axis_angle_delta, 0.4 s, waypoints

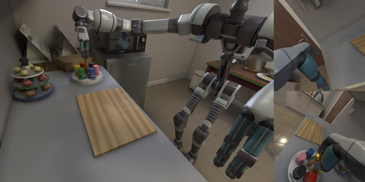R 721 -600 1007, 1 1 -100, 38 93 1, 40, tips 22 28 153, 30 88 154, 6 88 154. L 721 318 1079, 0 0 -100, -100 0 0, 119, tips 22 14 152, 30 -130 154, 6 -130 154. Base. Camera 1030 312 1311, -56 -63 -53, -78 61 10

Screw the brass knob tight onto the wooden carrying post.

right position: 0.1 0.2 0.0; rotation: -0.03 0.06 1.00 13.0; gripper: 3.2; thumb: 0.0 0.2 0.0; index: 0.0 -0.4 0.0; middle: 0.0 -0.6 0.0
left position: 0.0 0.1 0.0; rotation: -0.88 0.47 -0.08 0.1
base: 0.0 0.0 0.0
